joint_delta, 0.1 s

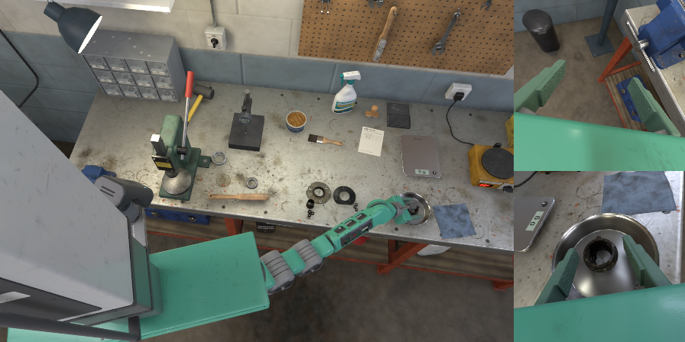R joints 71 43 -4 45 146 34 21, 218 -1019 37, 7 -84 -53, -100 -8 0, 71. L joints 10 -44 23 131 2 -78 -133, 376 381 115, 61 43 -67, 57 -82 0, 104. Torso joints 379. Base. Camera -191 -256 1553, 44 -9 -90, -22 -97 -2

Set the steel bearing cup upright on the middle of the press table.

R498439548589525581422500 B500500500
